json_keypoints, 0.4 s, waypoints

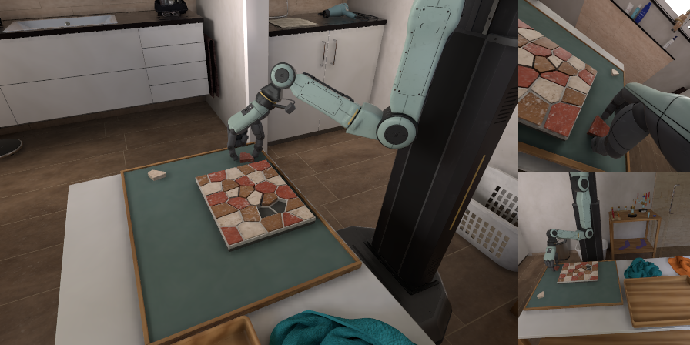R 443 -223 31, 1 0 -100, 99 -11 1, 27, tips 20 24 149, 20 88 150, 8 53 89, -13 49 79. Base. Camera 713 590 554, -30 -77 -57, -93 37 -1
{"arm": {"points": [442.0, -222.4, 151.2, 419.8, -219.9, 31.0, 466.3, -225.2, 31.4], "thumb": [19.9, 24.3, 148.8], "index": [19.8, 87.9, 150.3], "middle": [8.2, 52.5, 89.1], "ring": [-13.4, 48.6, 79.4]}, "base": [0.0, 0.0, 0.000]}

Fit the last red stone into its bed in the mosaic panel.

{"arm": {"points": [441.8, -222.3, 150.3, 430.1, -221.0, 30.2, 455.9, -224.0, 30.4], "thumb": [19.8, 31.0, 148.9], "index": [20.8, 78.9, 150.5], "middle": [8.2, 52.7, 89.3], "ring": [-13.4, 48.8, 79.1]}}
